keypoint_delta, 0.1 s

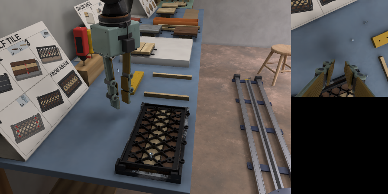R -84 417 724, 1 100 -2, 69 0 72, 34. Camera 452, 0 50 87, 100 1 0

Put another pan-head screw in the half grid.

R479504551502501494493500513
